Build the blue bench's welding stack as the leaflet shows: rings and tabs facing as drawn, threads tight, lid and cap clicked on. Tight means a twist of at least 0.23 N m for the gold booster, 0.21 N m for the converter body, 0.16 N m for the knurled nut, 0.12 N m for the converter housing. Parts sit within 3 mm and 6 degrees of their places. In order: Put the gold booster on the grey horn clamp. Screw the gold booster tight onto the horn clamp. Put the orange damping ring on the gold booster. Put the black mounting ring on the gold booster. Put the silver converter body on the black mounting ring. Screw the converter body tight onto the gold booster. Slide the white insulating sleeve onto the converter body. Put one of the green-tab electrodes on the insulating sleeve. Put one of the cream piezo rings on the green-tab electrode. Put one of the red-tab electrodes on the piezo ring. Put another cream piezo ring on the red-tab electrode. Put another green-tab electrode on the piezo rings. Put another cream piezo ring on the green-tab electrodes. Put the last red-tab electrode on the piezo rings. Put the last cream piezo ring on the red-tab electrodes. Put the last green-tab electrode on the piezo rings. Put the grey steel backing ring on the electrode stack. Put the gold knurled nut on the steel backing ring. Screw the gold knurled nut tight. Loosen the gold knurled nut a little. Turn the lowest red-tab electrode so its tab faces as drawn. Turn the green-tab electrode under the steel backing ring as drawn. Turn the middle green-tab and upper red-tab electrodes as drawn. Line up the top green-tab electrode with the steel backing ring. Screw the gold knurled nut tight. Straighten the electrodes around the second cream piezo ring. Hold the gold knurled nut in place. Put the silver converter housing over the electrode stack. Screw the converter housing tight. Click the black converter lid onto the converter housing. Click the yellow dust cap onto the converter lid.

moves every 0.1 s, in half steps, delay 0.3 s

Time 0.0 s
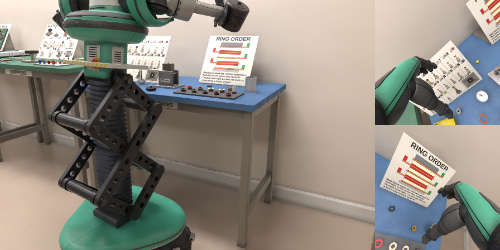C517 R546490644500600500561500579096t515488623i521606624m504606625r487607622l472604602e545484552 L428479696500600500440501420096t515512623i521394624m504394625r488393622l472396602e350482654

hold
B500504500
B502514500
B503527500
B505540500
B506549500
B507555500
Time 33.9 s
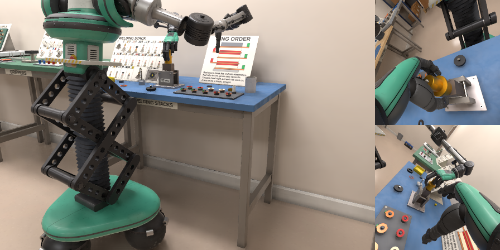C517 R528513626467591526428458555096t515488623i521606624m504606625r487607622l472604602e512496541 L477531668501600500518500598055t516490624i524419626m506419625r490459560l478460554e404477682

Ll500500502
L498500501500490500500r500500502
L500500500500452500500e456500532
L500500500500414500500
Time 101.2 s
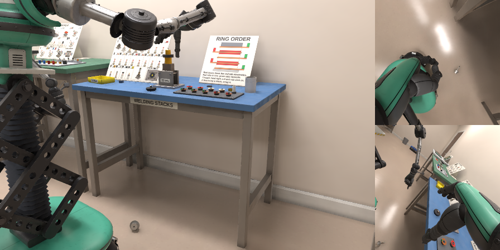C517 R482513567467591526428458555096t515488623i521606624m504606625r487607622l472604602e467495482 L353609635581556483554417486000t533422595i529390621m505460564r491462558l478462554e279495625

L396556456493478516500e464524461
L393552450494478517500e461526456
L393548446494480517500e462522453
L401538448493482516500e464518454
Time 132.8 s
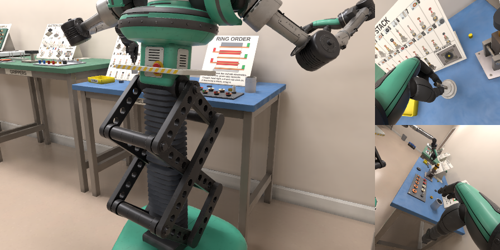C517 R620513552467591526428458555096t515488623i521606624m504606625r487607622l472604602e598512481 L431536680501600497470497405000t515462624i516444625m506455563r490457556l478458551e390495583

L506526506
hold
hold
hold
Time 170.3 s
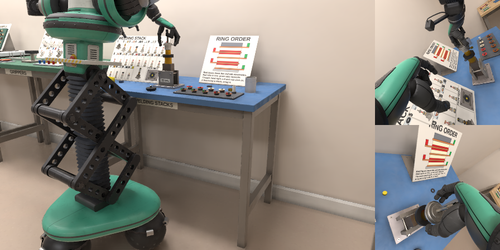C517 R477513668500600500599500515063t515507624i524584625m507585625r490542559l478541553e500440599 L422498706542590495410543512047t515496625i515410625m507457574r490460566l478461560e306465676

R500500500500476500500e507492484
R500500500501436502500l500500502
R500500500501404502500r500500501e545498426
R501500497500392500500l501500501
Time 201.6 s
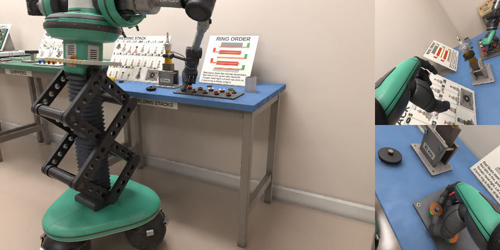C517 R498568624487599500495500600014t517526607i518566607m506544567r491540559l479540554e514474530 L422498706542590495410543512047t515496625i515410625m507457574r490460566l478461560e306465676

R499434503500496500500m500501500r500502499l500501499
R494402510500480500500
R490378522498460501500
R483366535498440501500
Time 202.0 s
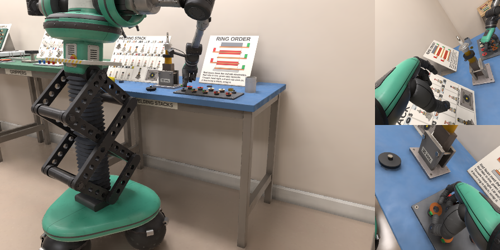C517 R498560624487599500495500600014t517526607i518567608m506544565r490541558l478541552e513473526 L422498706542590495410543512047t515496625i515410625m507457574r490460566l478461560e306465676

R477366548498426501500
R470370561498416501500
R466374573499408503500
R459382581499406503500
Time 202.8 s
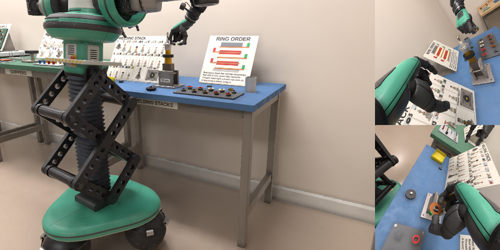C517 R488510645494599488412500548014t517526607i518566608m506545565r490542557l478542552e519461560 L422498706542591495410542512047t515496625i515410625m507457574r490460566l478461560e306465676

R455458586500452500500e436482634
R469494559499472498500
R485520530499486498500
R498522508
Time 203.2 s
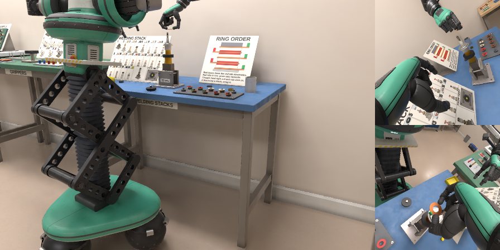C517 R480495663499599486400500505014t517526607i518566608m506545565r490542557l478542552e512456586 L422498706542591495410542512047t515496625i515410625m507457574r490460566l478461560e306465676

hold
hold
hold
R498510501505506501500
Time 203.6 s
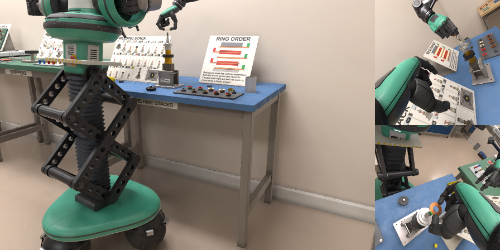C517 R477498669501599486400500495014t517526607i518566608m506545565r490542557l478542552e506456599 L422498706542591495410542512047t515496625i515410625m507457574r490460566l478461560e306465676

R500522500507512505500
R502536499505510504500
R502544499
R500540500
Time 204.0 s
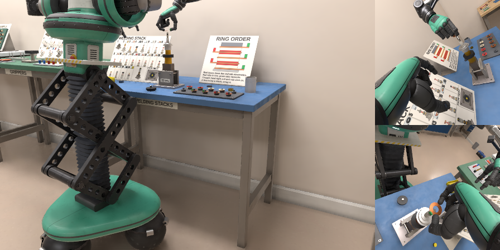C517 R476500669499599489400499499014t517526607i518566608m506545565r490542557l478542552e507458597 L422498706542590495410543512047t515496625i515410625m507457574r490460566l478461560e306465676

R500526500
R500512500
Re499492498
hold
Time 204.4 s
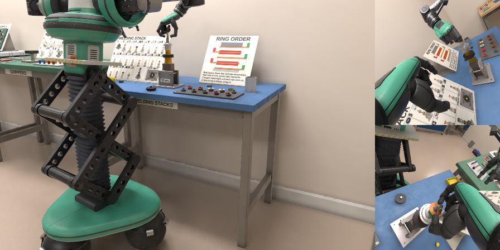C517 R477507669498599489400498501014t517526607i518566608m506545565r490542557l478542552e509461596 L422498706542590495410543512047t515496625i515410625m507457574r490460566l478461560e306465676

hold
R500512500
R500522500
R500526500
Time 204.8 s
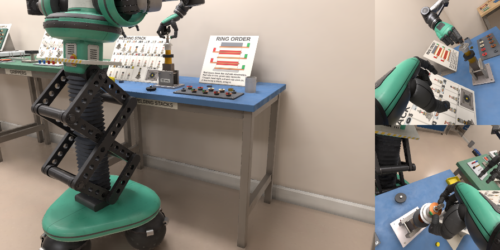C517 R477508669498599489400498501014t517526607i518566608m506545565r490542557l478542552e508460596 L422498706542591495410543512047t515496625i515410625m507457574r490460566l478461560e306464676

R500522500t500502499i500497499
R500514500t500501500i500499500
Rt500499500i500501500
Rt500498500
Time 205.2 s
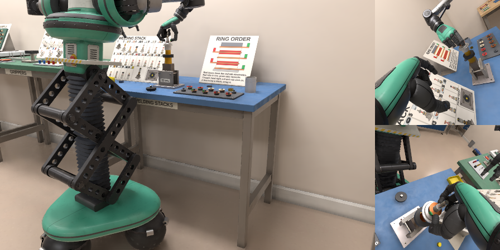C517 R477513669498599489400498501014t517526607i518566608m506545565r490542557l478542552e509463596 L422498706542591495410543512047t515496625i515410625m507457574r490460566l478461560e306464676

R499498498t500497500i500503500
Rt499496500i499505500m500500501r500499501l500499501
Rm500499505r500500502l501498503
Rt500499500m500499507r500498506l500499502
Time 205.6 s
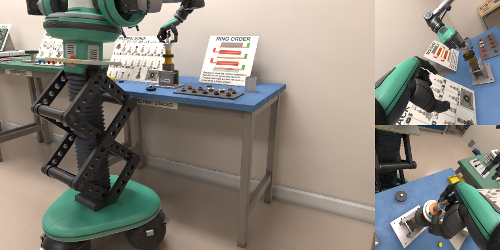C517 R477514669498599489400498501017t517524607i518568608m506545565r490542557l478542552e509463596 L422498706542590495410543512047t515496625i515410625m507457574r490460566l478461560e306464676

Rl501498503
Rm500500504r500500504l500499505
Rr500500502
Rm500500502r500500502
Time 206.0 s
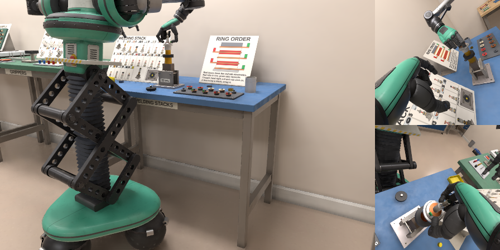C517 R477513669498599489400498501021t517522607i517572608m506544571r490540562l478540555e509463596 L422498706542590495410543512047t515496625i515410625m507457574r490460566l478461560e306464676

Rr500500502l501500501
R500496500
R500482500r500500501
R500462500
R500438496
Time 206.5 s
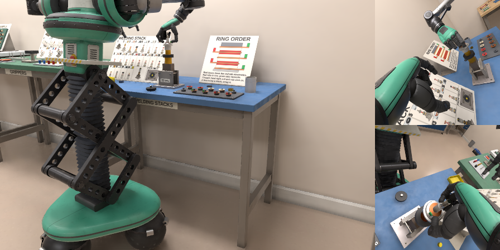C517 R477513669498599489400498501021t517522607i517572608m506544574r490540565l479539559e509463596 L422498706542590495410543512047t515496625i515410625m507457574r490460566l478461560e306464676

R501424486500502500500t500497500i500502500e504466484
R509436456500510500500i500503500e523466448
R517470426499522498500
R533520409500538500500
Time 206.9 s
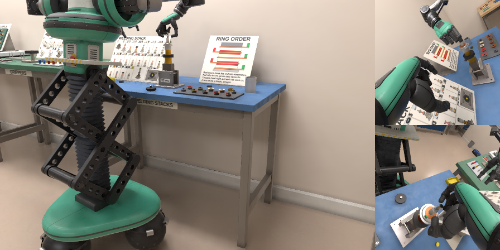C517 R477502668498599489400498501022t517521607i517572608m506544574r490540566l479539559e509459594 L422498706542590495410543512047t515496625i515410625m507457574r490460566l478461560e306465676

R548562410498550501500t499499500
R556592424497560502500e530536367
R555606443497566502500e515536383
R555612459498568501500e505532396
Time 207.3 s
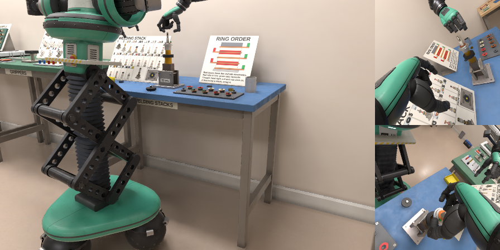C517 R483504652497599490403499525025t517519607i517575608m506544574r490540566l479539559e518459572 L422498706542590495410543512047t515496625i515410625m507457574r490460566l478461560e306465676

R554616466497568499500
R554618474497566499500
R554622481500562500500
R549616488500554500500
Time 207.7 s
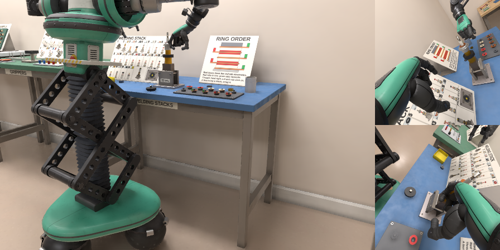C517 R494527642491599491426500567026t516518607i517575608m506544574r490540566l479539559e519466550 L422498706542590495410543512047t515496625i515410625m507457574r490460566l478461560e306465676

R542606492499542498500
R528580496499526498500e500514504
R513552499502512499500
R505524501
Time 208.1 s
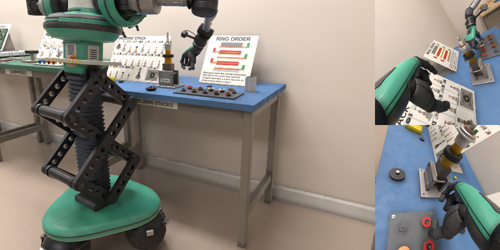C517 R504550639487599494457500590026t516518607i517575608m506544574r490540566l479539559e518473544 L422498706542590495410543512047t515496625i515410625m507457574r490460566l478461560e306465676

hold
hold
hold
R501508502t501505500i500496500
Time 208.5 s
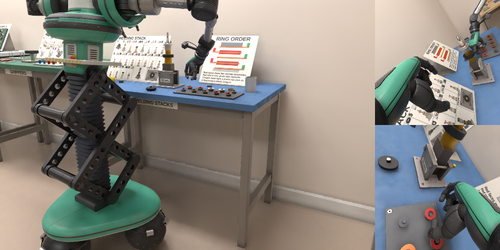C517 R506557639487599495462500592026t516518607i517575608m506544574r490540566l479539559e518474545 L422498706542590495410543512047t515496625i515410625m507457574r490460566l478461560e306465676

R501520502t500503499i500497499m500500499r500500499
R500534500t500501500i500498500m501500500r500499500
R500542500t500498500i500499500m500500501r500500501
R500536500t500501499i500497499m500500499r500500499l500501499
R500524500t501503500i501496500m499500500r500501500l500501500
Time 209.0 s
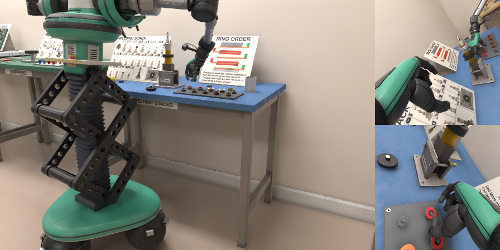C517 R506561639487599495462500592021t516521606i517572607m506544574r490540566l479539559e519476546 L422498706542590495410543512047t515496625i515410625m507457574r490460566l478461560e306465676

Rt501505500i501495500l500500501
Ri501496501m500500501r500500501
Rt500503500i500495500
Rt500503500i500495500
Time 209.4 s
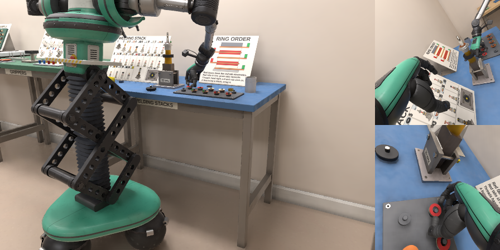C517 R506567639487599495461500592017t517523606i517568608m506543574r490541566l479539559e519478548 L422498706542590495410543512047t515496625i515410625m507457574r490460566l478461560e306465676

R500500500t500498500i500499500
Rt500501499i500498499m500500499r500500499l500500499
Rt500503498i501497498m500500497r500500497l501500497
hold
Rt500504499i501495499m500500497r500500497l501500497
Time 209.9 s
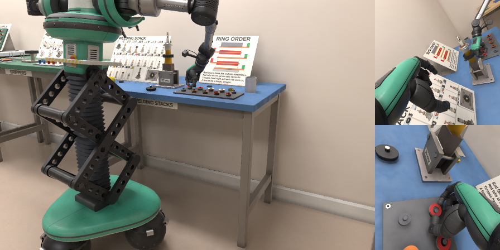C517 R506567639488599495461500592014t517525607i518564608m506543574r490540566l479539560e519478548 L422498706542590495410543512047t515496625i515410625m507457574r490460566l478461560e306465676

Rt500503499m500500497r500500497l500500497
Rm500500497r500500497
Rm500500497r500500497l500500498
R499500498
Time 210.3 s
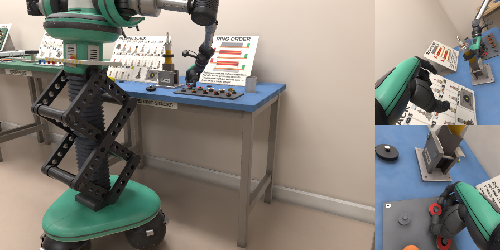C517 R506567639487599495461500592013t517526607i518565608m506544571r490540563l479539556e519478548 L422498706542590495410543512047t515496625i515410625m507457574r490460566l478461560e306465676

R499494498m500500497r499501498l500501498
R500484500
R500462500
R498440501499502498500i501495497m500501499r500501499l500501499
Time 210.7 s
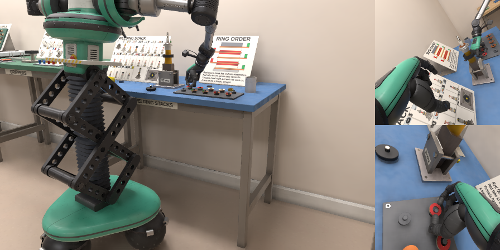C517 R506567639487599495461500592013t517526607i518565609m506544567r491540559l479539554e519478547 L422498706542590495410543512047t515496625i515410625m507457574r490460566l478461560e306465676

R496408505499508498500e498462473
R492382509500516500500e496454470
R486368512501524502500
R480366518498530501500
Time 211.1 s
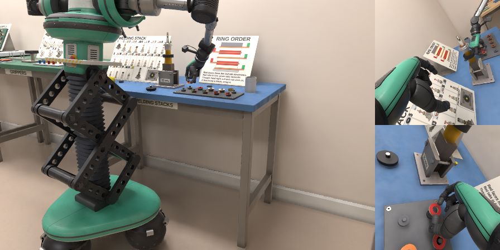C517 R506558639488599495462500593013t517526607i518565609m506544565r490541558l478541552e518473544 L422498706542590495410543512047t515496625i515410625m507457574r490460566l478461560e306465676

R475368524498536501500
R470368531498540501500
R464374537500540500500
R457378546500540500500e503452537
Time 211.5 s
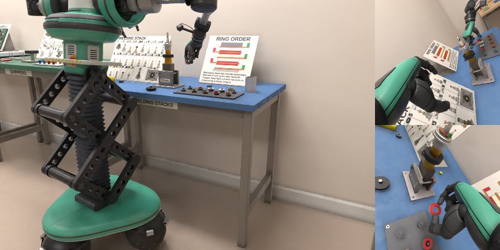C517 R503534641487599497477500597013t517526607i518565608m506545565r490542558l478541552e517467538 L422498706542590495410543512047t515496625i515410625m507457574r490460566l478461560e306465676

R447388556501538502500e503440558
R437400564501536502500
R429436573498532501500
R427472574498526501500
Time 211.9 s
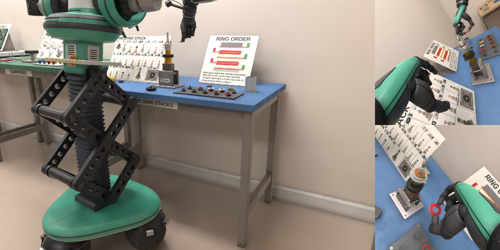C517 R495505650487599502509499600013t517526607i518565608m506545565r490542558l478541552e518456544 L422498706542591495410542512047t515496625i515410625m507457574r490460566l478461560e306464676

R445504557500516500500
R468520532
R488516511
R497506502
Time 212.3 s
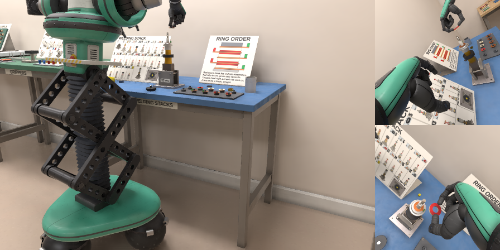C517 R481494665487599504529500596013t517526607i518565608m506545565r490542558l478541552e516447563 L422498706542591495410542512047t515496625i515410625m507457574r490460566l478461560e306464676

hold
R500500500
R500502500
R500510500499500498500e498494501
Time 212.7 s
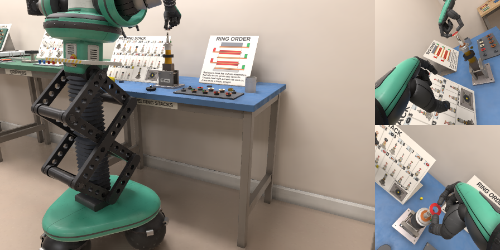C517 R478496668487599505530499595013t517526607i518565608m506545565r490542558l478541552e516447566 L422498706542591495410542512047t515496625i515410625m507457574r490460566l478461560e306465676

R500522500
R500534500501500497500
R500544500
R499538498
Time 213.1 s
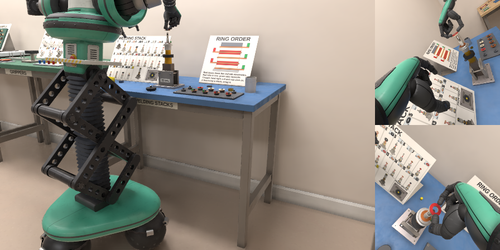C517 R478498668488599504530500595013t517526607i518565608m506545565r490542558l478541552e516447566 L422498706542590495410543512047t515496625i515410625m507457574r490460566l478461560e306465676

R499526498
R500514500
R500504500
hold
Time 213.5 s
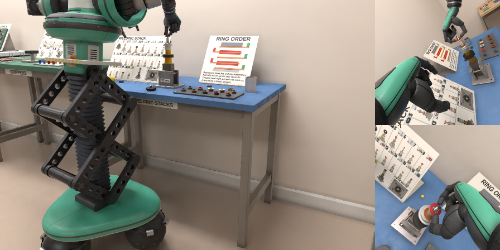C517 R478506668489599504530499595013t517526607i518565608m506545565r490542558l478541552e517450567 L422498706542591495410543512047t515496625i515410625m507457574r490460566l478461560e306465676

hold
hold
R500510500
R500520500
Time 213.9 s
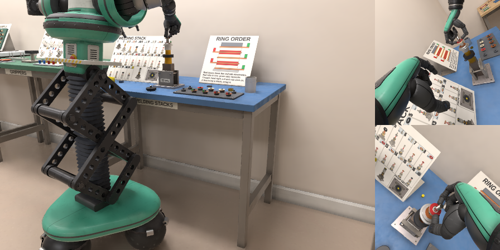C517 R478507668489599505530499595013t517526607i518565608m506545565r490542558l478541552e517450567 L422498706542590495410543512047t515496625i515410625m507457574r490460566l478461560e306465676

R500526500
R500522500i500496499
Rt500501500i500499500
Rt500499500i500501500
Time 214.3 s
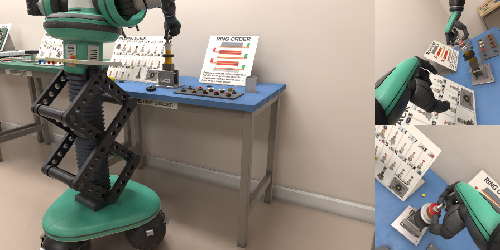C517 R478510668489599505530499595013t517526607i518565608m506545565r490542558l478541552e517451568 L422498706542590495410543512047t515496625i515410625m507457574r490460566l478461560e306465676

Rt500498500
R500500500t500497500i500502500
Rt499496500i499506500m500499504r500499503l500499502
Rt499498499i499505499m500500506r500497503l501497503
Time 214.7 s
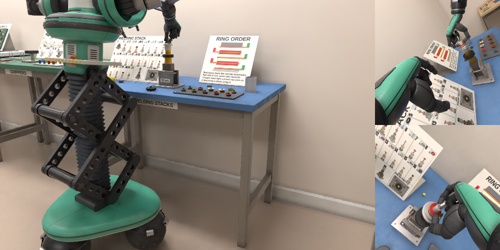C517 R478512668489599505530499595015t517526607i518566608m506545565r490542558l478541552e517452568 L422498706542590495410543512047t515496625i515410625m507457574r490460566l478461560e306465676

Rt500499499m500500506r500499506l501499505
Rm500500505
Rm500499504r500501503l500500502
Rr500500502l500500502
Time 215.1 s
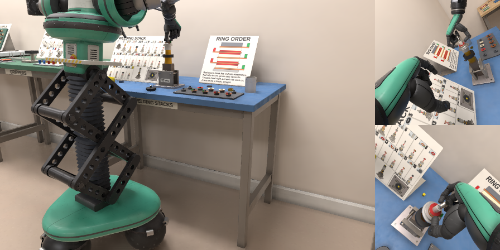C517 R478512668489599505530499595020t516522606i517571608m506544570r490539562l479539555e517452568 L422498706542590495410543512047t515496625i515410625m507457574r490460566l478461560e306465676

Rm500500501r500500502
Rl500500502
R499496498
R499482498e496486498
R502464499
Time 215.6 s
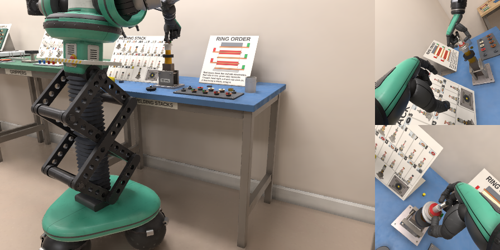C517 R478512668489599505530499595020t517522606i517571608m506543574r490540566l479539559e517452568 L422498706542590495410543512047t515496625i515410625m507457574r490460566l478461560e306465676

R504444495
R512436489t500497500i500503500
R532460463500498500500t499495500i499505500
R555494439498494501500
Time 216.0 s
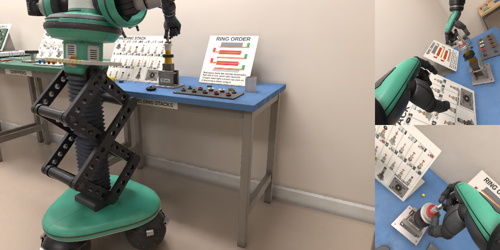C517 R478505668489599505530499595020t517522606i517571608m506543574r490540566l478539560e516449567 L422498706542590495410543512047t515496625i515410625m507457574r490460566l478461560e306465676

R571528420498490501500e507542397
R577548414500484500500e498550388
R576560412500480500500e489554389
R574566416498480501500
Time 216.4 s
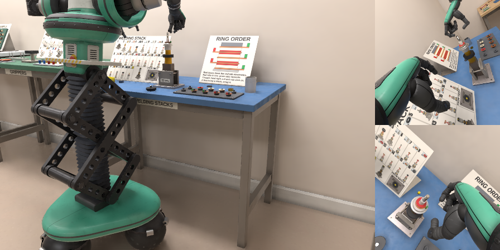C517 R488502657489599504527499596027t516518606i516576608m506543574r490540566l478539560e518453551 L422498706542590495410543512047t515496625i515410625m507457574r490460566l478461560e306465676

R575568418498478501500
R575572418498476501500
R573572419500476500500
R572574421500476500500
